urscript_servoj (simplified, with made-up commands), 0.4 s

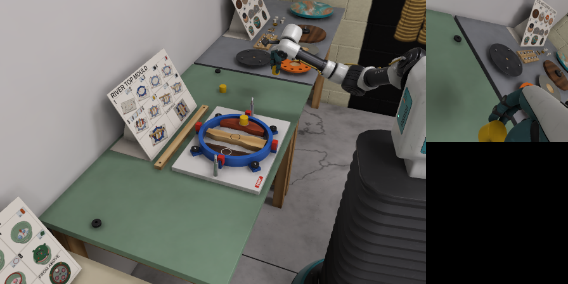R joints 27 48 84 14 -92 56, 463 -618 157, 0 1 -100, 37 -93 -1, 27, tips 15 25 124, 24 66 125, 6 67 125, -10 43 56, -22 42 51. Torso joints 371. Base. Camera 402 984 970, 17 -77 -61, -98 -21 -1
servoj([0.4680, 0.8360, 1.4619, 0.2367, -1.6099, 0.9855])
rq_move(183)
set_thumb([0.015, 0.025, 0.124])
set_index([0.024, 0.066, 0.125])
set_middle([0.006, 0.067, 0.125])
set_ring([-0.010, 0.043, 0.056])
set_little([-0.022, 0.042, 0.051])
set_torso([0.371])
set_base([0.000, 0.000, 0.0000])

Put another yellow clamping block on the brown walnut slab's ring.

servoj([0.4669, 0.8376, 1.4601, 0.2383, -1.6071, 0.9855])
rq_move(223)
set_thumb([0.015, 0.036, 0.122])
set_index([0.023, 0.059, 0.124])
set_middle([0.006, 0.063, 0.124])
set_base([-0.051, -0.040, 0.2022])
